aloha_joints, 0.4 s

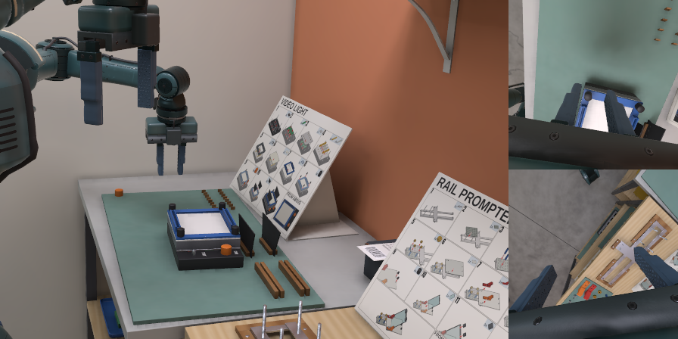R joints 143 59 -103 109 -53 112 -100, 333 -270 444, 0 0 -100, 43 90 0, 110. L joints 77 86 -81 113 81 -90 -52, 364 447 156, -2 14 -99, 98 19 1, 34. Torso joints 436. Base. Camera 431 -1147 620, 8 96 -28, 100 -7 4
[1.338, 1.501, -1.422, 1.972, 1.408, -1.577, -0.908, 0.31, 2.495, 1.025, -1.792, 1.905, -0.920, 1.948, -1.748, 1.00, 0.436, 0.000, 0.000, 0.000]

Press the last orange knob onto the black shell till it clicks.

[1.310, 1.760, -1.455, 1.893, 1.475, -1.444, -1.223, 0.31, 2.495, 1.025, -1.792, 1.906, -0.920, 1.948, -1.748, 1.00, 0.436, 0.000, 0.000, 0.000]
